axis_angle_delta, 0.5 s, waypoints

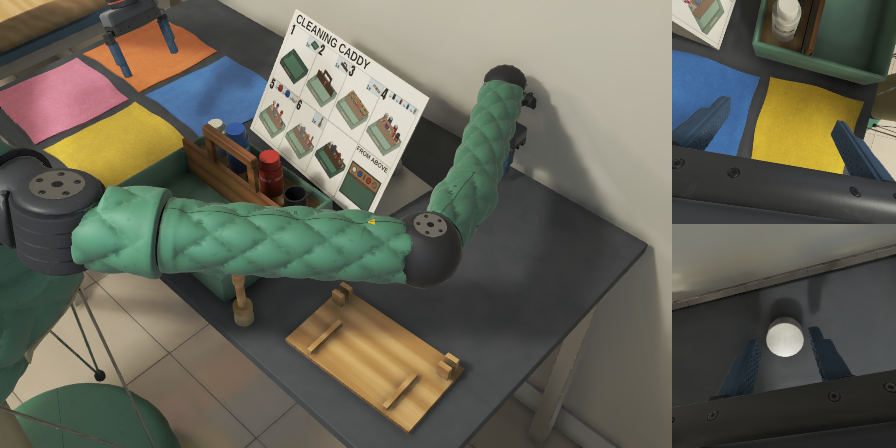R 856 -658 836, 7 -2 -100, -25 -97 0, 53. L 584 37 1025, -9 -39 -92, -98 22 0, 110. Base. Camera -372 -985 1929, 59 35 -72, 51 -86 0

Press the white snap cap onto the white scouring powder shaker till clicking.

right position: -0.1 0.0 -1.8
left position: 0.0 0.0 0.0
